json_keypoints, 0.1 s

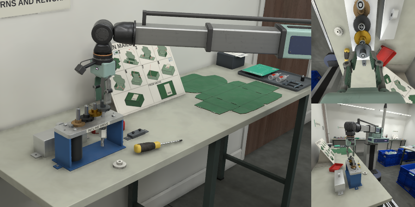R 667 -630 975, 0 0 -100, 0 -100 0, 36. Camera 1678 520 1581, -69 -62 -38, -68 73 5
{"arm": {"points": [666.8, -629.9, 1095.0, 666.5, -601.9, 975.1, 666.6, -657.4, 974.9]}}

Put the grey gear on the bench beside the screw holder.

{"arm": {"points": [666.7, -629.8, 1079.9, 666.5, -601.9, 960.0, 666.6, -657.4, 959.9]}}
